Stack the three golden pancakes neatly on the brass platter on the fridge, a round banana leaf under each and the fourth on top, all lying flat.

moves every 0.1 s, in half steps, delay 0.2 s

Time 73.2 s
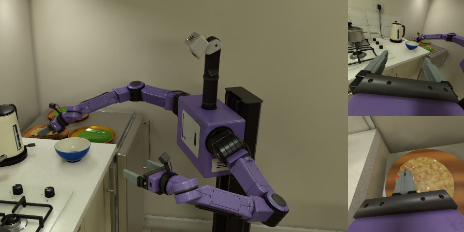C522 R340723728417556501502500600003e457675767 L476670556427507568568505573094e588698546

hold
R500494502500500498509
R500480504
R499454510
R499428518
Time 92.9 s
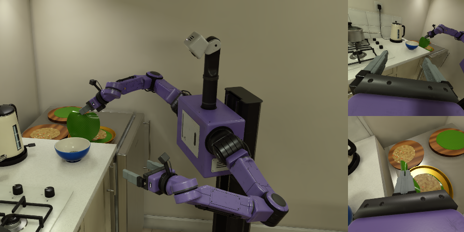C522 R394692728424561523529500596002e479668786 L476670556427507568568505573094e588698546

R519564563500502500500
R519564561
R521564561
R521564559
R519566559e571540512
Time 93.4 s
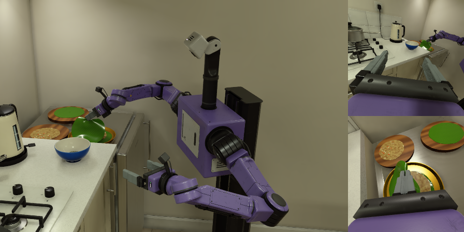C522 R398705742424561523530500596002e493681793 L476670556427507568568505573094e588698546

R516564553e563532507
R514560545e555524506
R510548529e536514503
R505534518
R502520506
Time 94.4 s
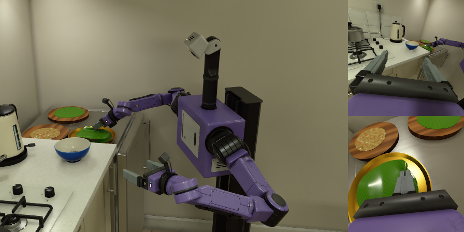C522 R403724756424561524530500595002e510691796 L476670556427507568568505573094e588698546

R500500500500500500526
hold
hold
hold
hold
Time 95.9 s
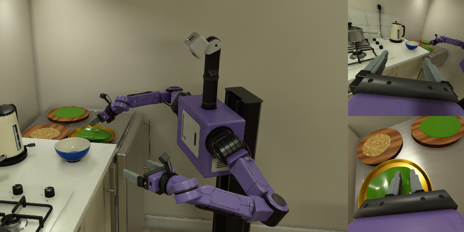C522 R398716754424561522528500596024e506689796 L476670556427507568568505573094e588698546

R377502440500482504500
R377502440500482504500
R379502438500482504500
R379502438500482504500
R379502438500482504500
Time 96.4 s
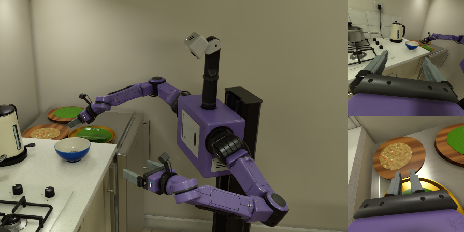C522 R373715742420559513516500599024e483675789 L476670556427507568568505573094e588698546

R381504439500482504500
R389506443500482504500
R410516455498486504500
R433526471498490504500
R459536487
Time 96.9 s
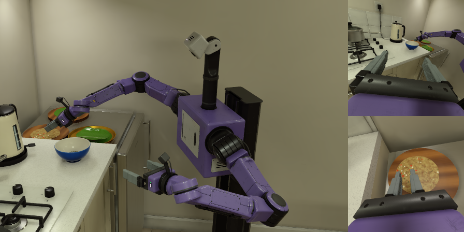C522 R347716729418557503503500600024e463664772 L476670556427507568568505573094e588698546

R476536496
hold
R496512500
hold
hold
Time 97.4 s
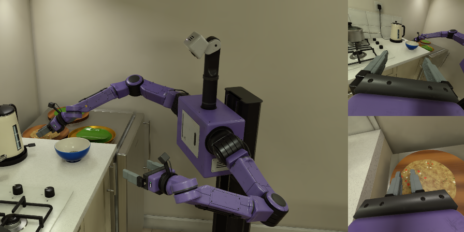C522 R339722726417556500500500600024e456666764 L476670556427507568568505573094e588698546

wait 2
R502502500
R504504500502500500500
R504506500
R502508500
R500508500
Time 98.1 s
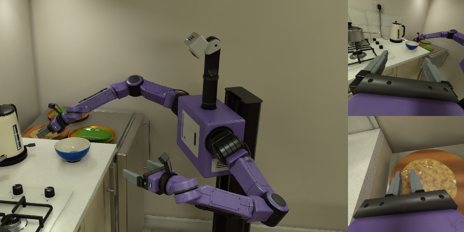C522 R340723726417556500500500600024e456667764 L476670556427507568568505573094e588698546

R500508500
R500508500
R500510500
R500500500
hold
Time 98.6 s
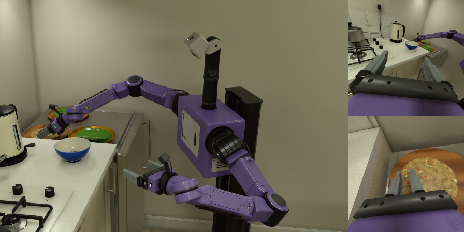C522 R340724726417556500500500600024e456667763 L476670556427507568568505573094e588698546

hold
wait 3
R500504500
R500506500
hold
hold
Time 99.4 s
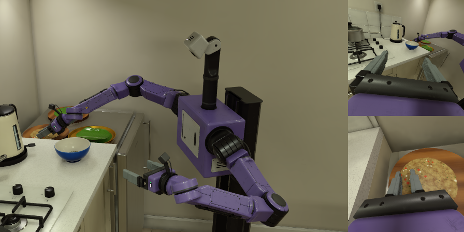C522 R340723726417556500500500600024e456667763 L476670556427507568568505573094e588698546

hold
R500506500500500498497
hold
R500506500500500498497
hold
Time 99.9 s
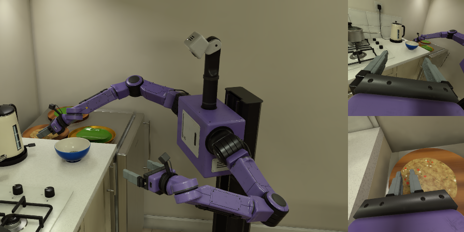C522 R340723726417556500500500600021e456667763 L476670556427507568568505573094e588698546

R500506500500500500497
hold
R500506502500500500497
hold
R498506502500502498497
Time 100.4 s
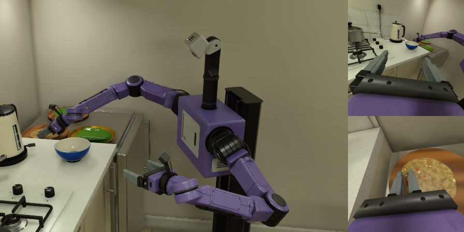C522 R340723726417555500500500600014e456667763 L476670556427507568568505573094e588698546

hold
R500506502500500498497
hold
R500506502500500498497
hold
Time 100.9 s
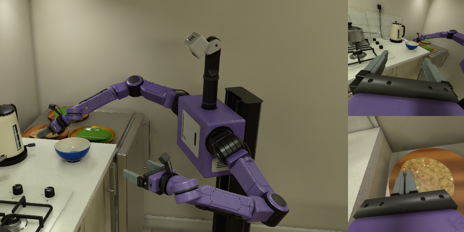C522 R340723726417556500500500600007e456667763 L476670556427507568568505573094e588698546

hold
hold
hold
hold
hold
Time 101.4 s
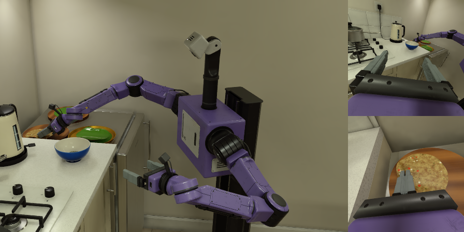C522 R340724726417556500500500600002e456667763 L476670556427507568568505573094e588698546

R500496502
R498484502
R499460508
R499438514
R502414524
R505398532
R517392541
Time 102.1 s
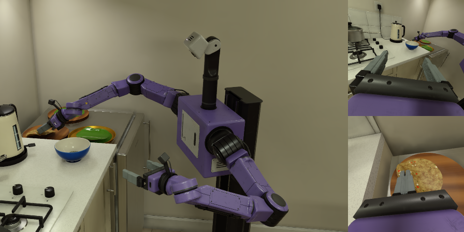C522 R340716727417556500500500600002e457665765 L476670556427507568568505573094e588698546

R536400547
R566424551500502498500
R590450551500504498500
R606476552500506496500
R612492549
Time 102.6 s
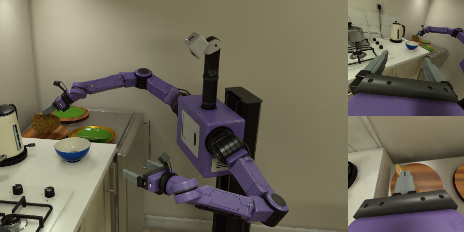C522 R347696737418557501501500600002e465660774 L476670556427507568568505573094e588698546

R614500549502504496500
R616502547502504496500
R616502549500506496500
R616502549500506496500
R616500549500506496500
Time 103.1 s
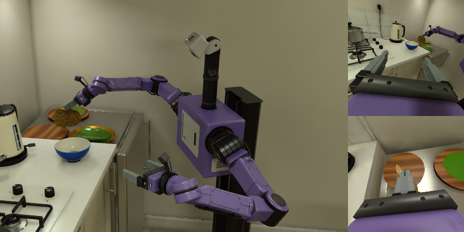C522 R372694747419559503504500600002e484673790 L476670556427507568569505573094e588698546

R616500549500506496500e593588511
R610500547502506496500
R598500544502506496500
R575500534
R550502522
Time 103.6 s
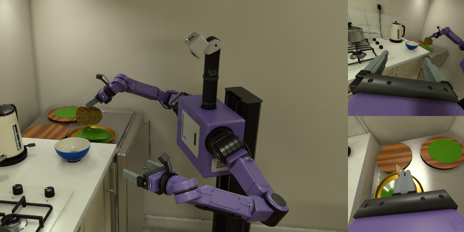C522 R397693758420560506507500600002e504695794 L476670556427507568568505573094e588698546

R525502512500502498500
R511502507
hold
hold
R500500500
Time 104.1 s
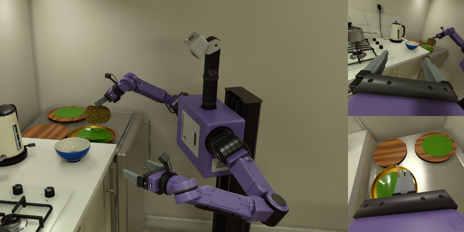C522 R406694761421561507509500600002e513701793 L476670556427507568568505573094e588698546

hold
hold
R499506492
R498512480
R497526460
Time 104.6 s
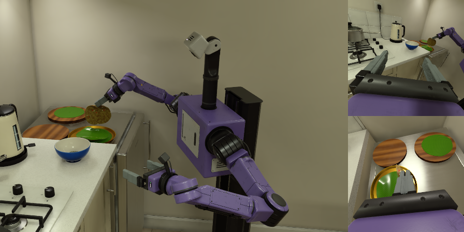C522 R406694761421561507509500600002e513701793 L476670556427507568568505573094e588698546

R496536444
R495548434
R495554434
R495560436
R495562438
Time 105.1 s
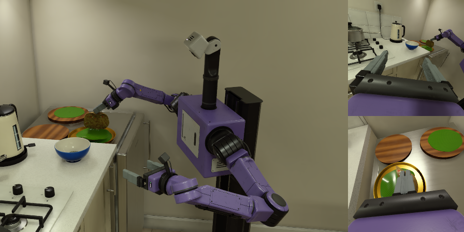C522 R405701751421561508509499600002e511699794 L476670556427507568568505573094e588698546

R495562438
R497562438
R497562442
R496560448
R497550462
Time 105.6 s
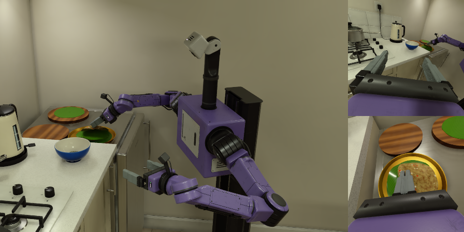C522 R404714738421561508509499600002e504694794 L476670556427507568568505573094e588698546

R498538476
R501522488
R502510496
hold
hold
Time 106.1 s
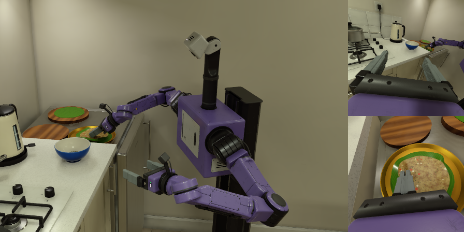C522 R403723731421561507509500600002e497689794 L476670556427507568568505573094e588698546

hold
R500500500500500500526
hold
hold
hold
hold
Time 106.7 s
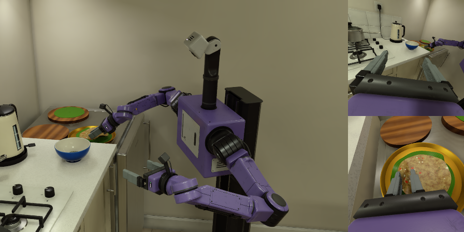C522 R403724731421561507509500600028e497689794 L476670556427507568568505573094e588698546

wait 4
R500488500500500500491
R498472504
R491452519500502500500
R481442542500506500500
R468454575500510502500
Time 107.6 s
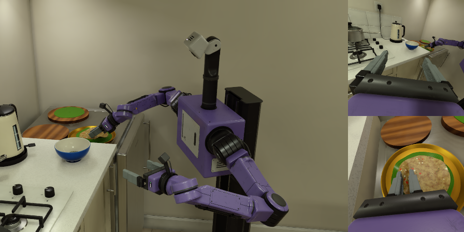C522 R403722731421561507509500600019e497689794 L476670556427507568568505573094e588698546

R456478602500514502500
R447496621500516502500
R446502627500518502500
R446502627500518504500
R448502627502518504500
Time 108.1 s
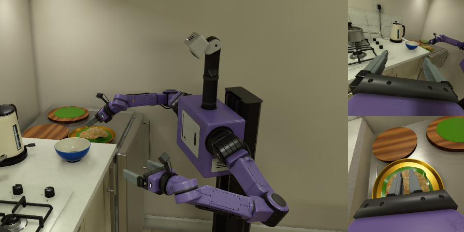C522 R396714747422561513516500599019e502693794 L476670556427507568568505573094e588698546

R448502627502516504500
R448502627502516504500
R446502627500516504500
R446502625500518504500
R446502625502518504500
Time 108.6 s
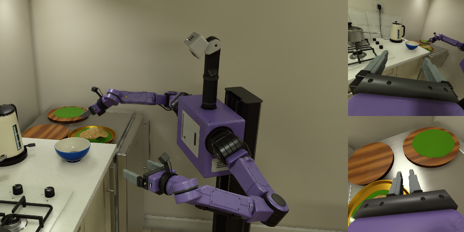C522 R384715775423559523528500596019e504695794 L476670556427507568568505573094e588698546

R448502625502518504500
R448502625502518502500
R448502625500516504500
R448502623502516504500
R451504614502516504500
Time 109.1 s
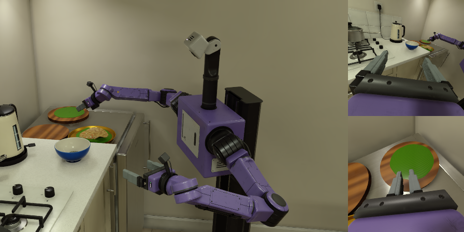C522 R372715803425557533541500591019e497690793 L476670556427507568568505573094e588698546

R459512592502512502500
R467520565502508502500
R477528536
R483530517
R491522507500502500500
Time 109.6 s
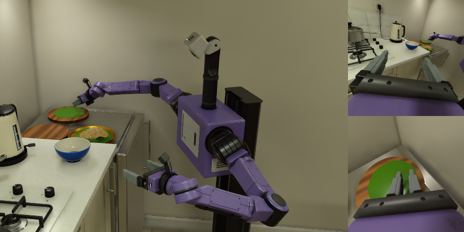C522 R363718825428556541550500587019e484676790 L476670556427507568568505573094e588698546

hold
hold
hold
hold
R500504502
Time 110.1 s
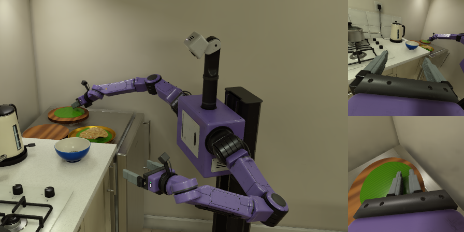C522 R360722828428556542551500586019e480672787 L476670556427507568568505573094e588698546

R498506504
R498508506
R498508502
R500508500
R500508500
R500508500
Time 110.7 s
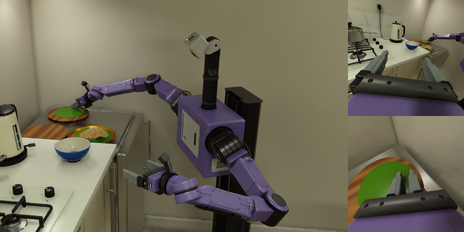C522 R360723828428556542551500586019e479671787 L476670556427507568568505573094e588698546

R500500500
R500500500500500500500
hold
hold
hold
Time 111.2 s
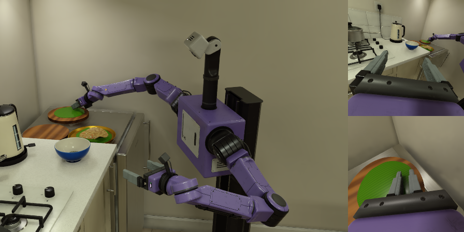C522 R360724828428555542551500586019e478671786 L476670556427507568568505573094e588698546

hold
R500502500
hold
R500504500
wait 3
R500504502500498500497
